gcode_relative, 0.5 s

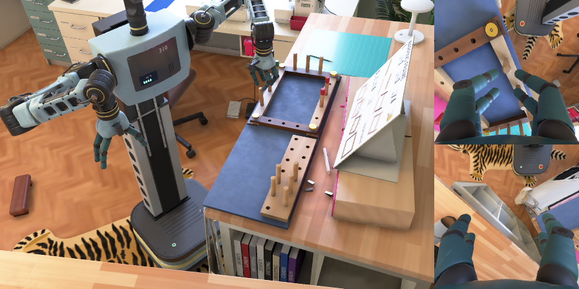R 401 -300 1218, 0 0 -100, 0 100 0, 112, tips 19 -66 131, 19 66 131, -19 66 131, -19 -66 131. L 281 360 1056, 0 0 -100, -100 -8 0, 24, tips 18 20 131, 19 -20 131, -19 -20 131, -19 20 131. Base. Camera 1310 -572 2049, -61 40 -69, 62 78 -9

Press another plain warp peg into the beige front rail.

T2 G91 G1 X0.2 Y-0.6 Z-14.2 A0.0 B0.0 C0.0 S24.8
